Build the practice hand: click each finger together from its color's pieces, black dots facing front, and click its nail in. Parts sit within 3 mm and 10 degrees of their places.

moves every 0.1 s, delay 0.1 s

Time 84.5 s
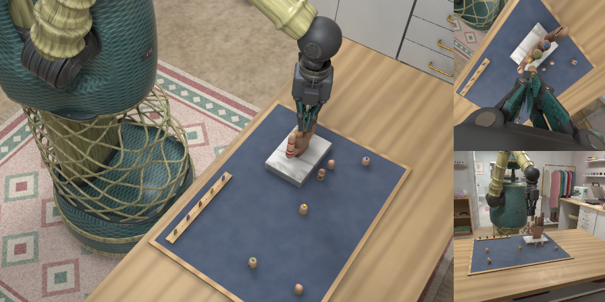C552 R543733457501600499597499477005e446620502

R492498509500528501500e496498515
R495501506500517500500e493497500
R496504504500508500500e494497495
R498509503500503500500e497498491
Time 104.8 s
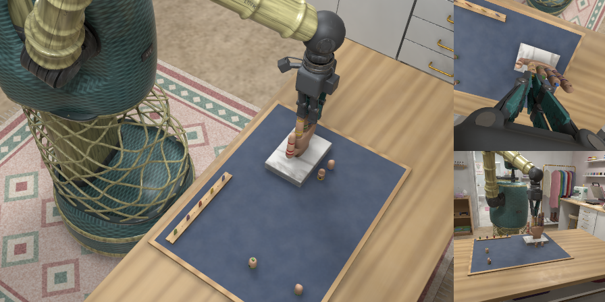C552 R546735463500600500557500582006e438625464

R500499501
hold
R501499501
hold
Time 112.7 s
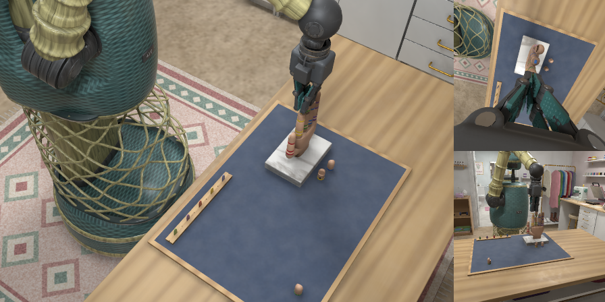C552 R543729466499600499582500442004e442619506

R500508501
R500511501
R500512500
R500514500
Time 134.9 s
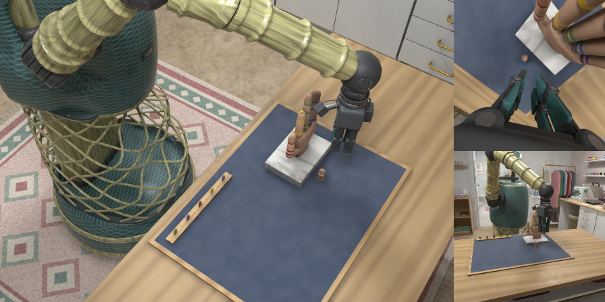C552 R568756458501600501515499599019e461642457

R492530490499511500500
R496522496499504500500
R498516498500501500500
R499509500
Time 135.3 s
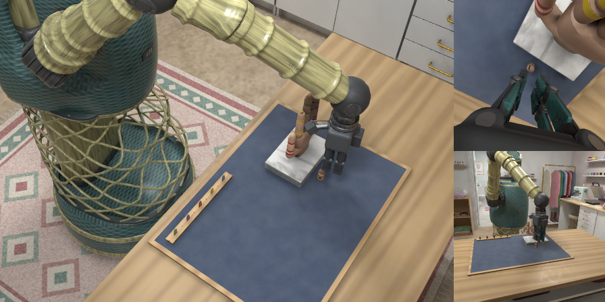C552 R564770453501600500535500594019e465644457

R500505500
R500503501
hold
R500501500
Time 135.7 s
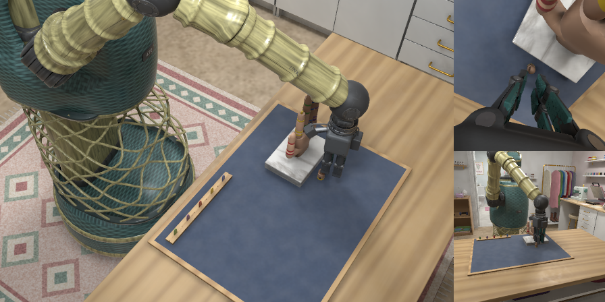C552 R564772453501600500535500594019e466645457

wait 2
R500502501
R498508501500501500500
R496515501500502500500
R497515501
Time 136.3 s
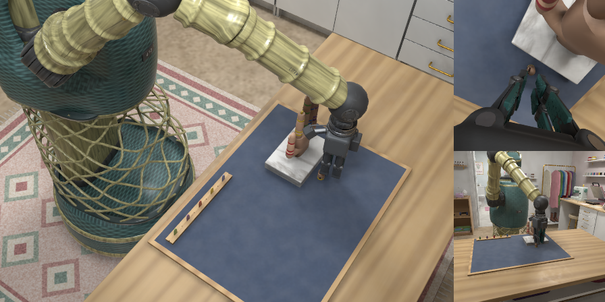C552 R564775453501600500536500593019e466646457

R499510501e502503498
R500505501e501502498
R500502500e500500499
Re499500500
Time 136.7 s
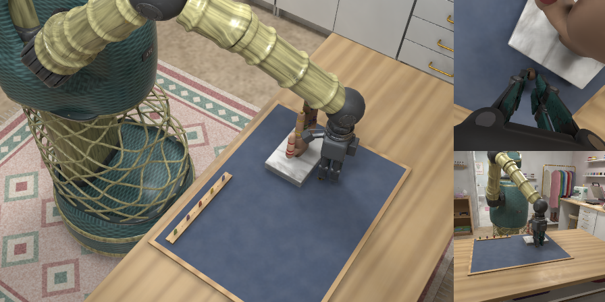C552 R563778453501600500537500593019e467647457

R500501500500500500481
hold
hold
hold
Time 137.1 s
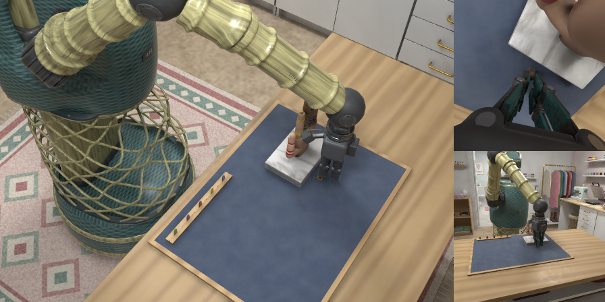C552 R563778453501600500537500593010e467647456

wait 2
R500495501
R499489500
R497478498500502500500
R495469495500504500500
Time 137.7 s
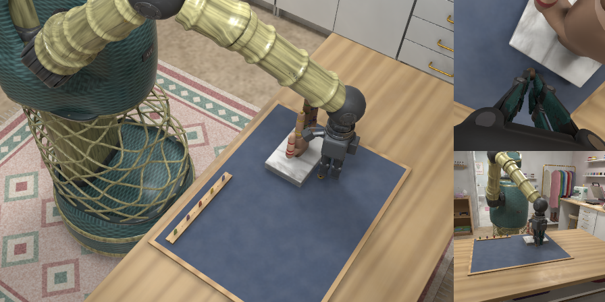C552 R563776453501600500537500593010e466646457

R490462491500511500500
R485458487500521500500e475475510
R481457486499531500500e474473518
R478457488499539500500
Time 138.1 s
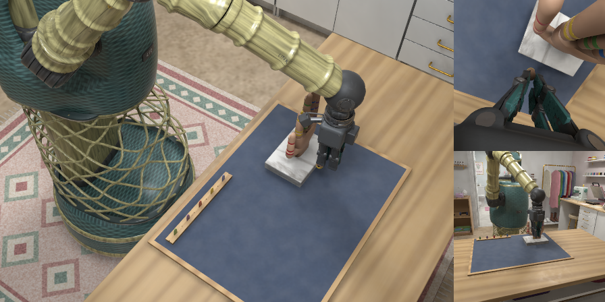C552 R559760449502600500553499585010e457637459

R477458493500544500500
R477458498500546500500
R478459505500547501500
R479459512500547501500e485479555
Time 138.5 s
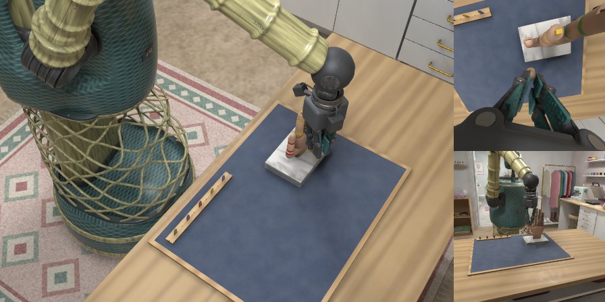C552 R549741445502600499593499537010e447625474

R483465520500546501500e489484556
R487472524500544500500e494489557
R492480524499536500500e498494551
R495487522500527501500e500498541
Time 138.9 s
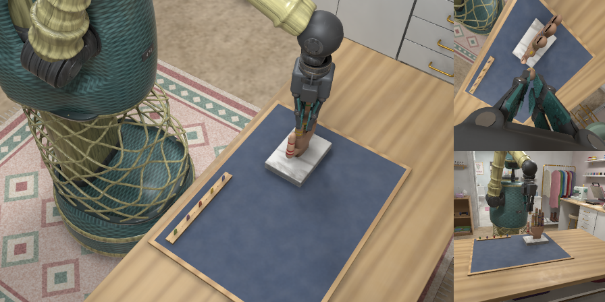C552 R542725453500600499595499469010e441618498

R497496517500517501500e501500527
R499502511500509500500e501501515
R500508506
R500511502
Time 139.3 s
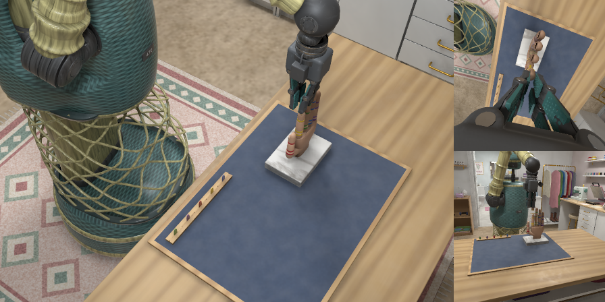C552 R540722460499600499582500443010e441617511

R500511501
R500509500
R500506500
R500504500
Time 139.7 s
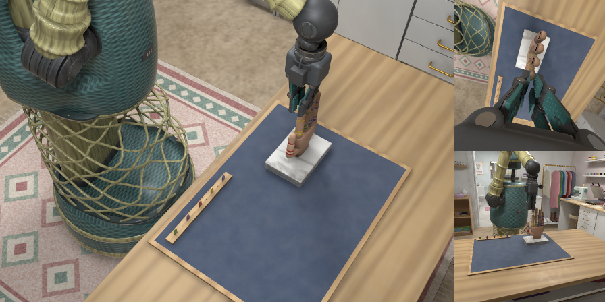C552 R540726461500600499582500443010e442618512

hold
hold
hold
R500502501
R500503502
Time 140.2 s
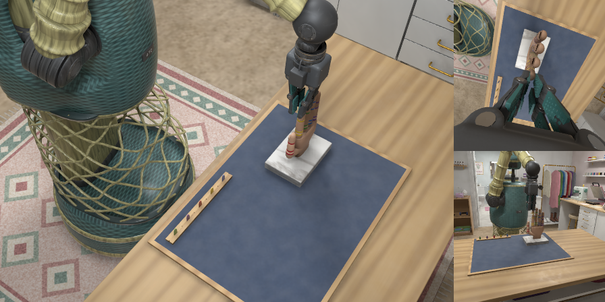C552 R540726461500600499582500443010e443618511

R500504501
R500506500
R500509500
R500511500
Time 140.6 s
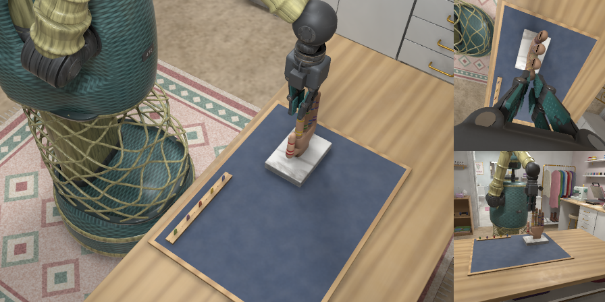C552 R540728461500600499582500443010e443618511

R500513500
R500518500
R500519500
hold
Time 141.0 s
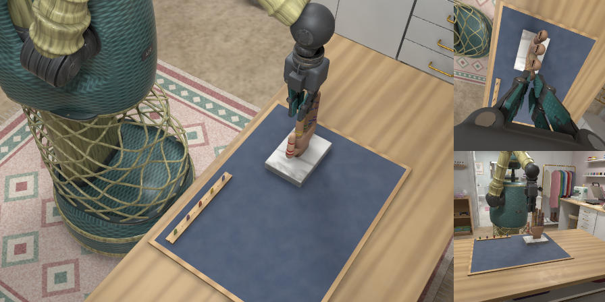C552 R540729461502600500582499443010e444618510

hold
R500509501
R500501501
R499499500
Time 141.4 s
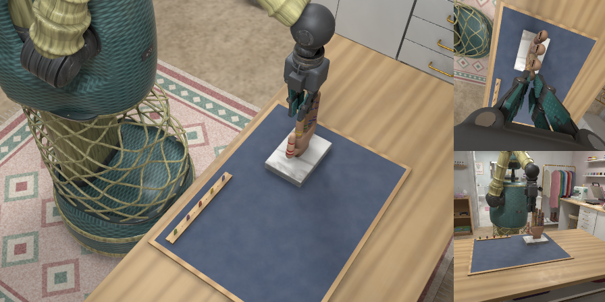C552 R540729461501600500582499443010e443618510

R499499500
hold
hold
R500499500500500500510
R500499500500500500509
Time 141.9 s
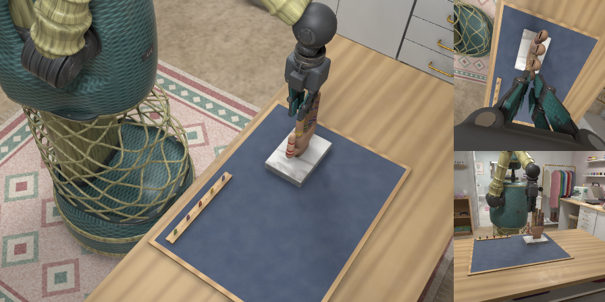C552 R540729461500600499582500443010e444619511

hold
hold
R499497500
R497488499
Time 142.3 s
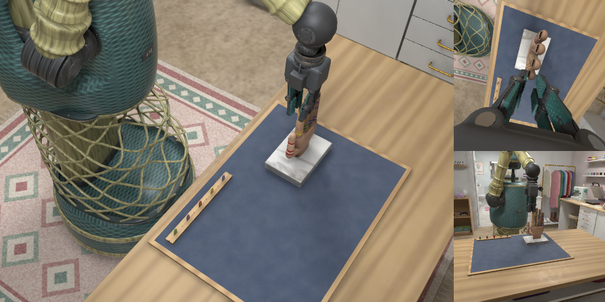C552 R540729461500600499582500443019e444619511

R488486494
R475492487
R463505479
R454520474e477491484
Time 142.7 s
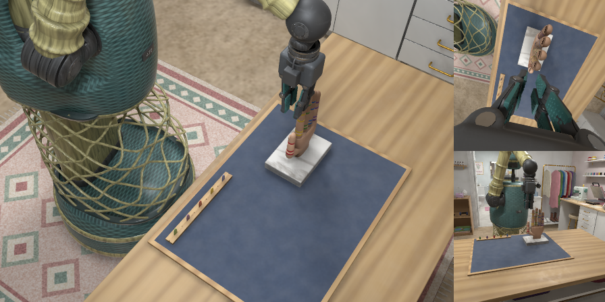C552 R535724458500600499582500443019e438616511

R450532471e480492479
R450538471e484495479
R451540473e488497478
R453542474e491499476
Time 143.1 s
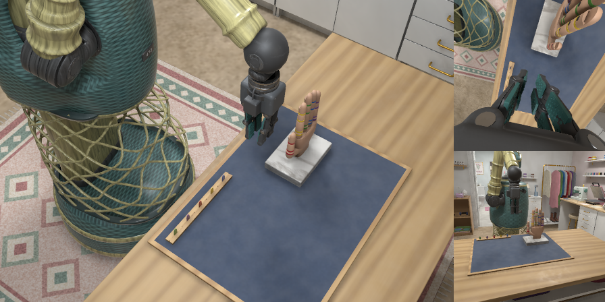C552 R514736446500600499582500443019e430613503

R454543474500500501494e495501473
R455545474e497503470
R459542477e499504471
R463539480e501505472
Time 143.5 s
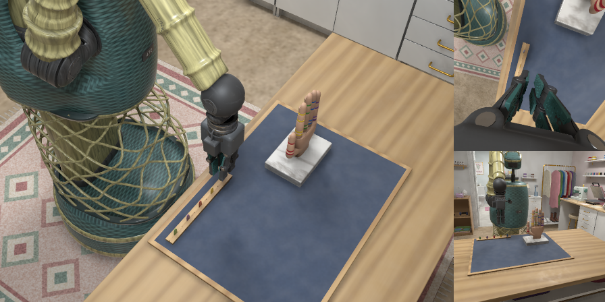C552 R494754434500600500582500443013e427613489

R470535484e504506475
R480529488e506507481
R489521493499500500500e507506487
R495515498e507504493
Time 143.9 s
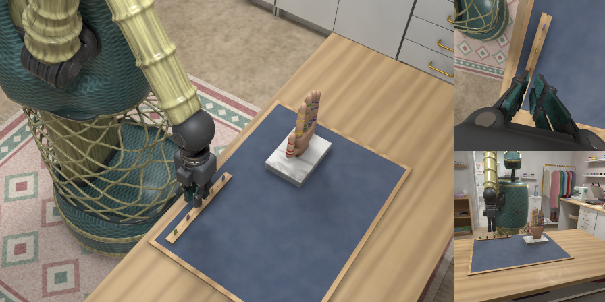C552 R482768427500600500582500443013e427616477

R499509500e506503497
R501506500e504502499
Re502501499
hold
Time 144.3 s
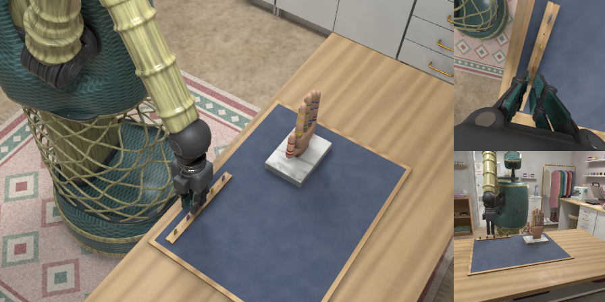C552 R480774426500600499582500443013e430618475

hold
hold
R502507503
R503512505
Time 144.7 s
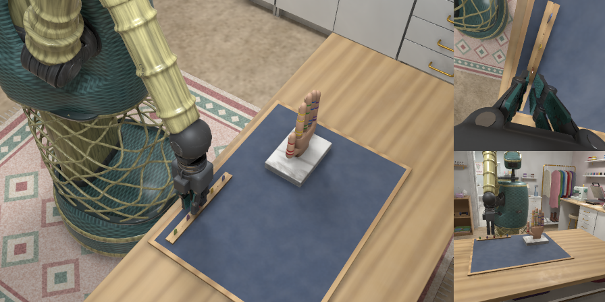C552 R480774426500600499582500442013e430618475

R502512504
R501508502
R500504501
R500502500
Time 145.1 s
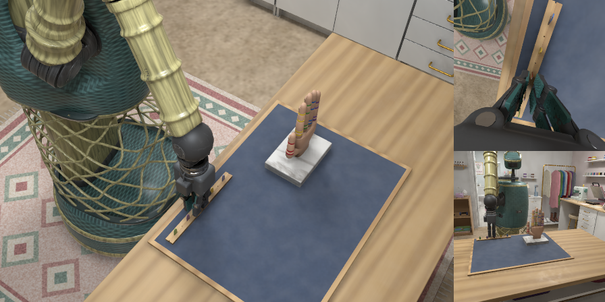C552 R481778427499600499582500442013e434619474

R500501500500500500487
hold
hold
hold
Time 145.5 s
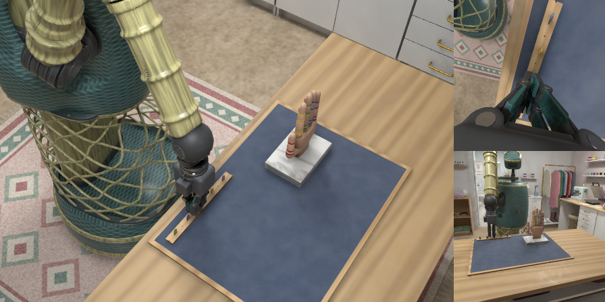C552 R481778427499600499582500442001e434619473

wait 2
R500491501
R502479502
R512463507
R524451512e483486534
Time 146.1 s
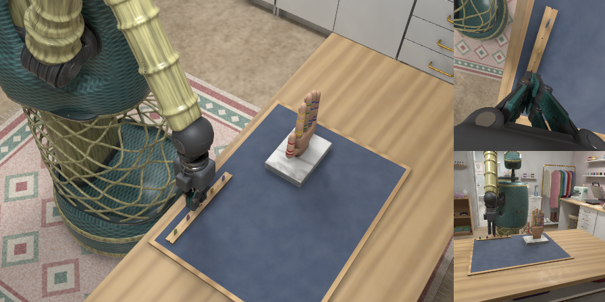C552 R481772428500600499582500442001e431618476

R536450519e490490536
R544455524e500494534
R551462527e509499531
R555467528e513502526
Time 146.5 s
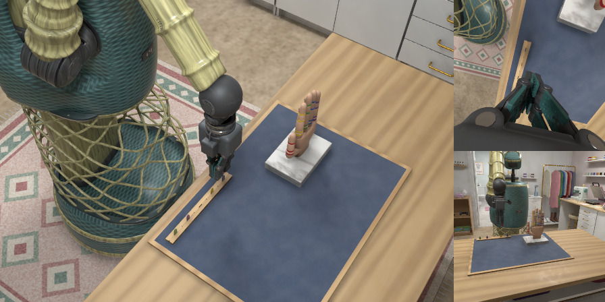C552 R495753435499600499582500443001e427613492

R556471529e517504523
R556474529e520506520
R551480527e521507516
R544487523e519507512
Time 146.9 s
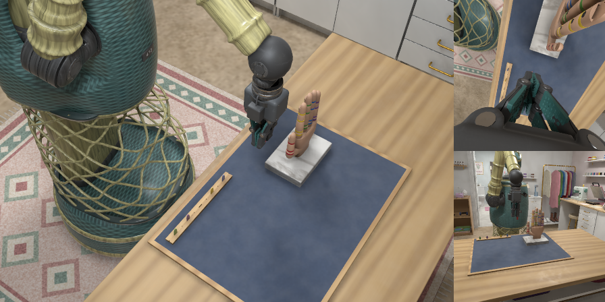C552 R521738449499600499582500443001e435615503

R533494517e517507507
R523502512e513506503
R511508506e508504500
R503510502e505502499
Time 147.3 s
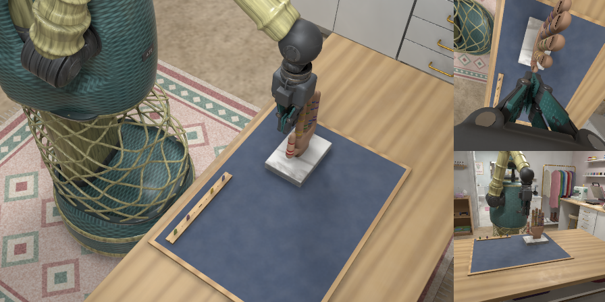C552 R534736456499600499582500443001e442618507

R500507500e502501498
R500505500e501500499
Re501500500
hold
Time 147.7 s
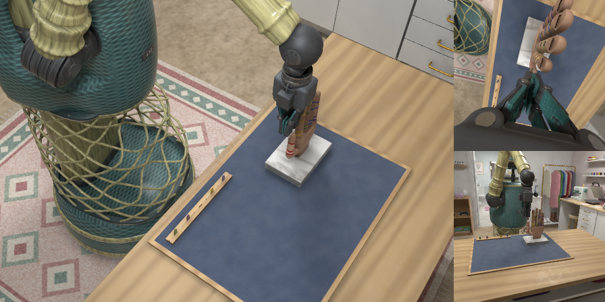C552 R534738456500600499582500443001e444619507

hold
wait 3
R500504501
R500508501
R501510500
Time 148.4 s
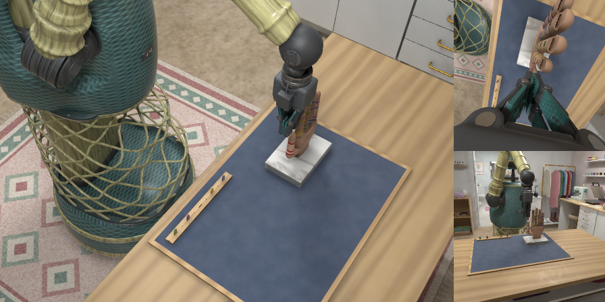C552 R534739456500600499582500443001e444619507

R501509499
R501508499
R500508500
R500509501
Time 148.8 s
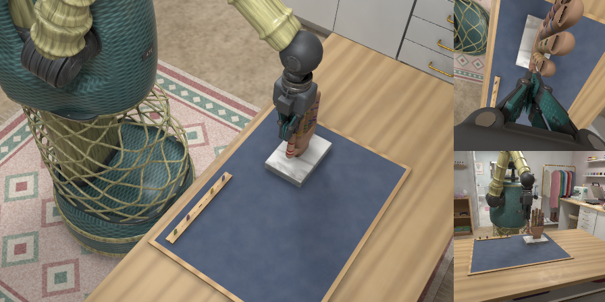C552 R535742456499600499582500443001e446620506

R500509500
R500510500
R500510500
R499508500
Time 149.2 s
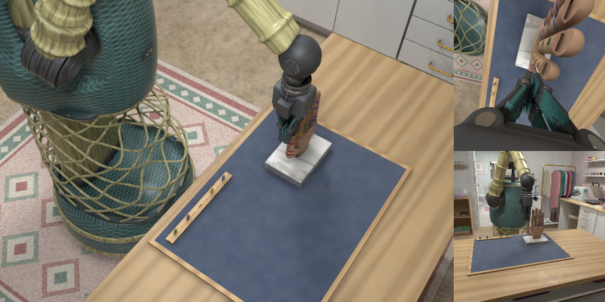C552 R535744456500600499582500443001e447620505

hold
R500508500
hold
R500507500
R500504500
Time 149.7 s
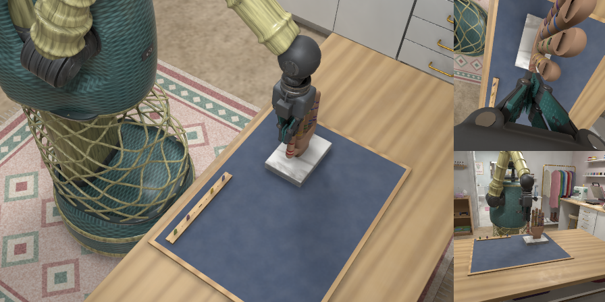C552 R535745456500600500582499443001e447620505

R500500500
R500499500
hold
hold
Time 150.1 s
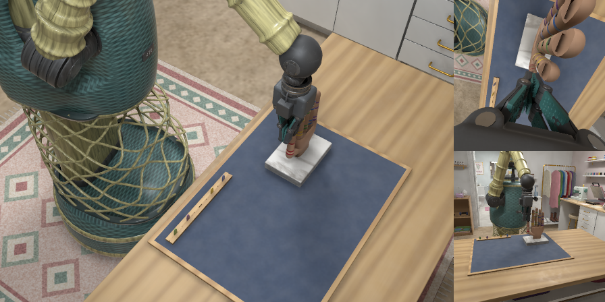C552 R535745456499600499582500443001e447620506

R500501500
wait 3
R500501500500500500510
R500501500500500500507
hold
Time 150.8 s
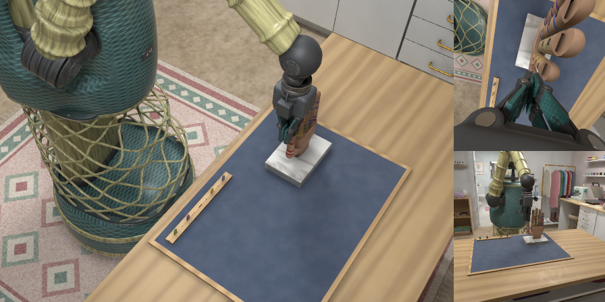C552 R535745456500600499582500443009e448620506

hold
R499498499
R497493496
R493492487
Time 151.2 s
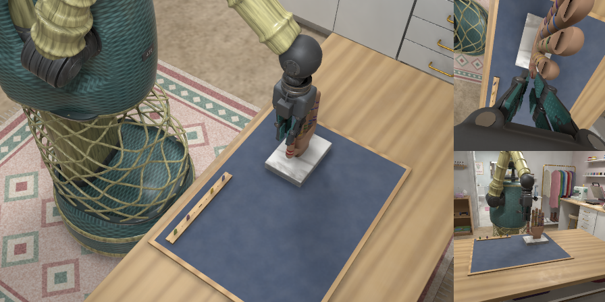C552 R535744456499600499582500443013e447620506

R485498473
R475508462
R466518460
R459525466
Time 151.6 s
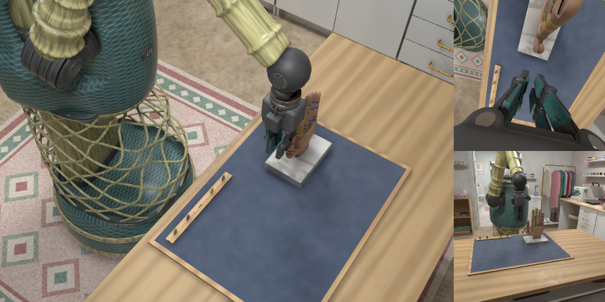C552 R526744443500600499582500443013e444619500

R454528475e485497478
R451530483e484496481
R449532492e485496486
R451531499e486496490
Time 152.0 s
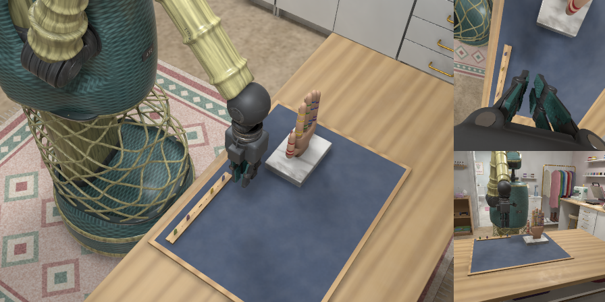C552 R506757432500600500582500443013e438618489

R458528505e489497494
R465524508e493498496
R476521508e498500497
R485517506e502502497
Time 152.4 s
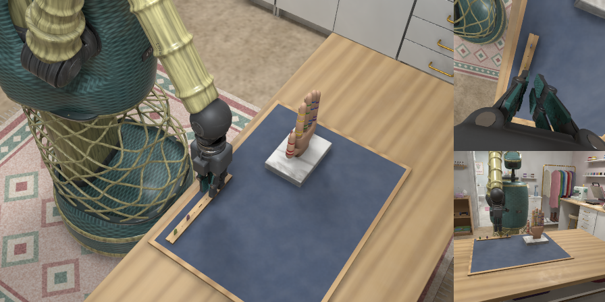C552 R489768434500600499582500443013e433616484

R493514503e505503496
R499510501e506503496
R501507501e504502498
R500504501e502501499
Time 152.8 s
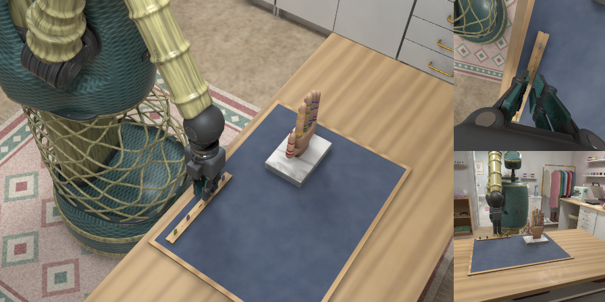C552 R486774435500600499582500443013e434617482

hold
R500501500
hold
hold
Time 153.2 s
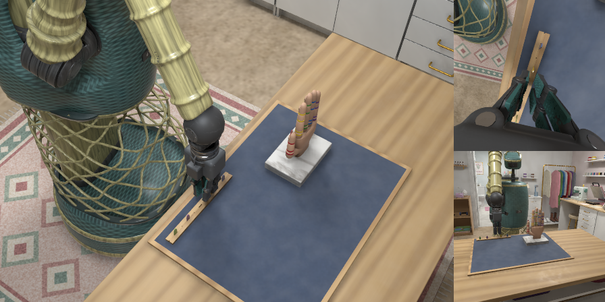C552 R486774435499600499582500443013e435618482

hold
R502506503
R503512504
R502512503
R501508502
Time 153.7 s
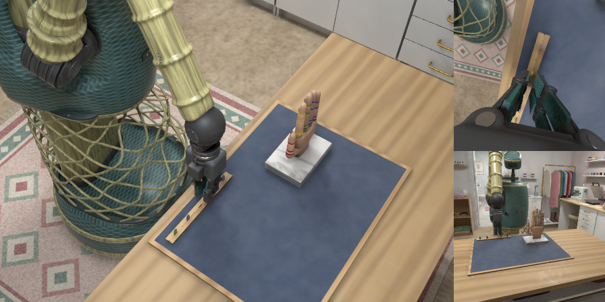C552 R487776436499600499582500443013e437619481

R500504501
hold
hold
R500500500500500500487
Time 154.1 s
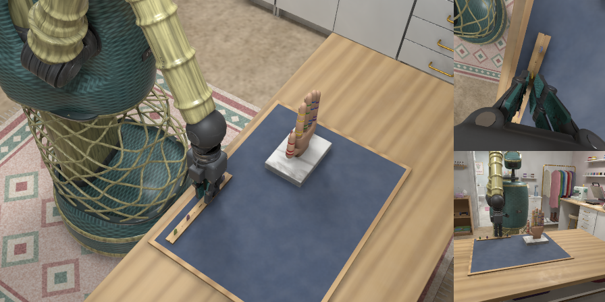C552 R487778437499600499582500443013e439620481

hold
hold
hold
hold
hold
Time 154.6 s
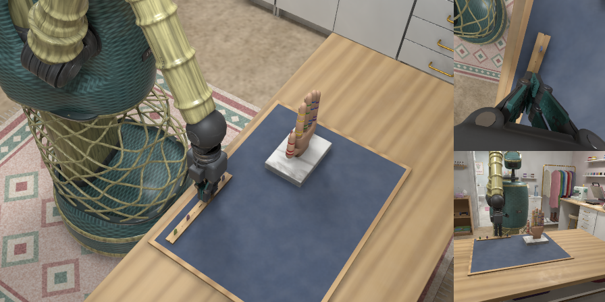C552 R487778436499600499582500443001e439619481

R500492501
R502480501
R508464505
R516452509e477486531
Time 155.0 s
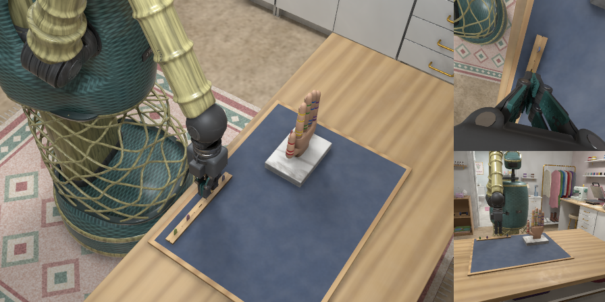C552 R488772437500600499582500443001e436618483

R526447513e481488534
R533448516e488492532
R540451519e495496530
R542454520500500500500e500499526
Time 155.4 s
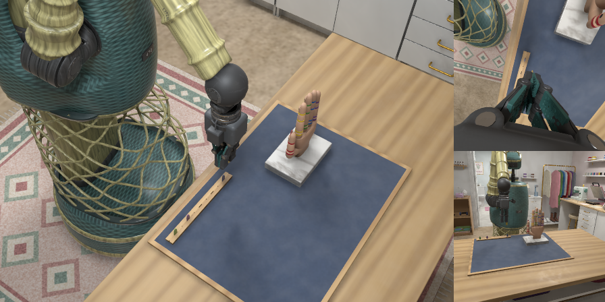C552 R500749443499600499582500443001e428613498

R545456522e504500523
R546458523e508502519
R547461523e511504516
R546464522
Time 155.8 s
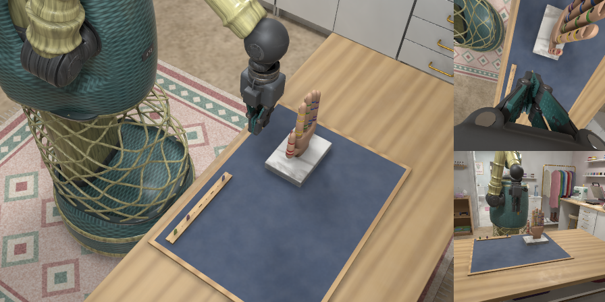C552 R519729453499600498582500443001e430613509

R541470520
R534478517
R525489512
R518498508
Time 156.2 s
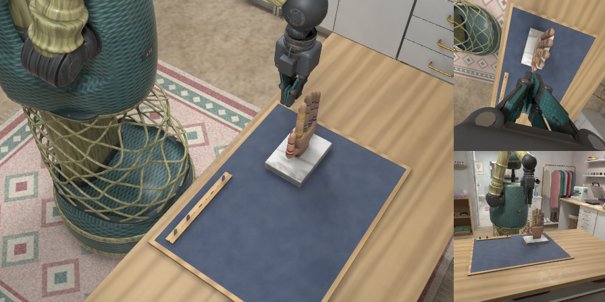C552 R535717461499600499582500443001e436615514

R509505504
R503508501
R500507500
R500505500
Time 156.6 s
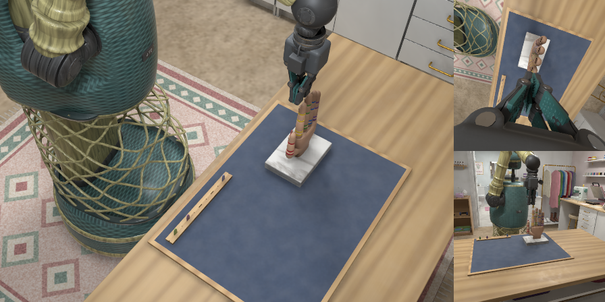C552 R539718462499600499582500443001e439617515

hold
hold
hold
R499505500
R500508500
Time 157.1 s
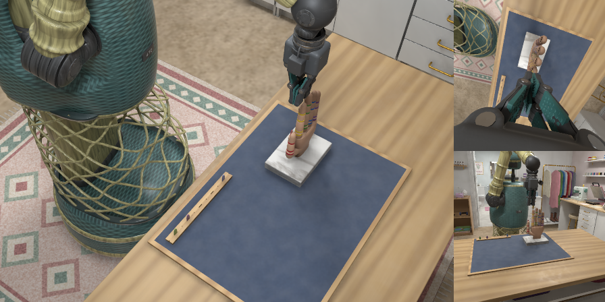C552 R539719462500600499582500443001e439617515

R501510500
R501509500
R500509500
R500508500
